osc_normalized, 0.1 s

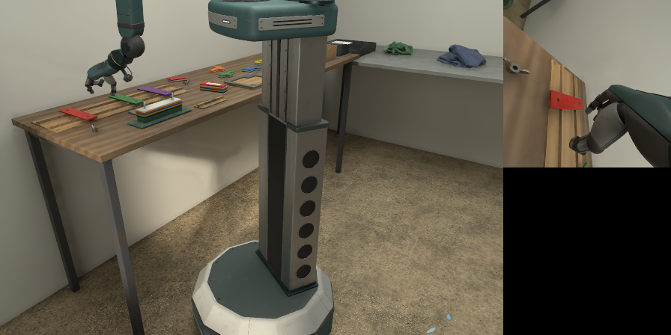R 446 -399 951, 0 -51 -86, 95 -27 16, 36, tips 15 12 124, 15 82 126, 6 43 74. Base. Camera 521 1060 1325, -37 -81 -45, -91 41 -1

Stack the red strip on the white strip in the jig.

[0.123, -0.049, -0.023, -0.120, 0.045, 0.104, 0.26, 0.000, 0.000, 0.000, 0.000, 0.000, 0.000, 0.000, 0.000, 0.000, 0.000, 0.000, 0.000]
